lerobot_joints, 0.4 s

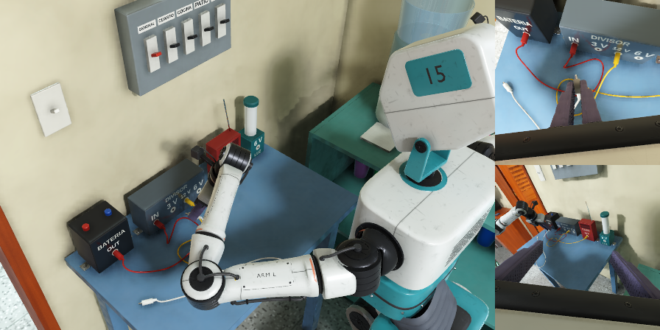R joints -19 72 83 119 -46 89 14, 301 -324 394, 58 71 -39, 60 -70 -39, 128. L joints 79 54 -65 115 -117 105 78, 510 299 130, 40 21 -89, 45 -89 -1, 12. Torso joints 274. Base. Camera -209 812 1111, 52 -52 -68, -69 -72 1
{"right_j1.pos": -18.6, "right_j2.pos": 71.6, "right_j3.pos": 83.5, "right_j4.pos": 118.6, "right_j5.pos": -45.8, "right_j6.pos": 89.2, "right_j7.pos": 13.6, "right_grip.pos": 100, "left_j1.pos": 79.2, "left_j2.pos": 53.9, "left_j3.pos": -64.8, "left_j4.pos": 114.6, "left_j5.pos": -116.6, "left_j6.pos": 104.5, "left_j7.pos": 78.3, "left_grip.pos": 9, "t1.pos": 274.3, "forward.pos": 0.0, "left.pos": 0.0, "turn_left.pos": 0.0}

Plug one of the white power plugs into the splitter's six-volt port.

{"right_j1.pos": -18.5, "right_j2.pos": 71.5, "right_j3.pos": 83.5, "right_j4.pos": 118.6, "right_j5.pos": -45.8, "right_j6.pos": 89.1, "right_j7.pos": 13.5, "right_grip.pos": 100, "left_j1.pos": 75.9, "left_j2.pos": 44.2, "left_j3.pos": -68.4, "left_j4.pos": 108.0, "left_j5.pos": -121.1, "left_j6.pos": 94.3, "left_j7.pos": 66.5, "left_grip.pos": 0, "t1.pos": 274.5, "forward.pos": 0.0, "left.pos": 0.0, "turn_left.pos": 0.0}
